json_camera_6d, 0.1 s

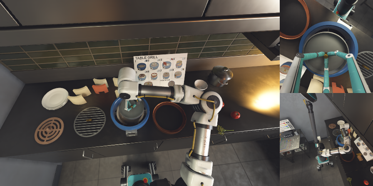R -57 90 781, 1 55 83, -100 9 -5, 9, tips 0 -13 198, 9 4 198, -8 5 197. Base. Head -6 56. Camera 1756, 0 -55 -83
{"arm": {"position": [-0.057, 0.090, 0.781], "rotation": [0.098, 0.830, -0.549, -0.995, 0.086, -0.048], "gripper": 0.009, "thumb": [0.000, -0.013, 0.198], "index": [0.009, 0.004, 0.198], "middle": [-0.008, 0.005, 0.197]}, "base": [0.000, 0.000, 0.000], "head": [-0.100, 0.980]}

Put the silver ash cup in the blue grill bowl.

{"arm": {"position": [-0.067, 0.093, 0.782], "rotation": [0.099, 0.831, -0.548, -0.995, 0.083, -0.055], "gripper": 0.036, "thumb": [0.000, 0.015, 0.186], "index": [-0.023, -0.019, 0.179], "middle": [0.023, -0.018, 0.178]}, "base": [0.000, 0.000, 0.000], "head": [-0.098, 0.978]}
